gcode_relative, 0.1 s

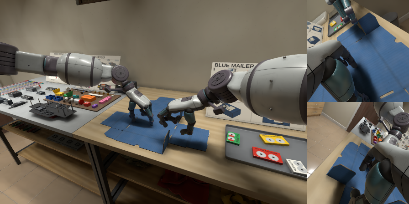R 586 -133 920, 0 21 -98, 1 98 21, 33, tips 24 21 138, 24 95 139, 8 54 93. L 663 55 872, 0 -1 -100, 1 100 -1, 55, tips 21 -7 153, 22 -109 155, 9 -54 92. Base. Camera 116 -264 1279, 82 38 -43, 40 -92 -4

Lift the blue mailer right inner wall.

T1 G91 G1 X11.2 Y-19.0 Z-0.2 A0.0 B0.0 C0.0 S33.7
T2 G91 G1 X0.0 Y0.0 Z0.0 A0.0 B0.0 C0.0 S56.6
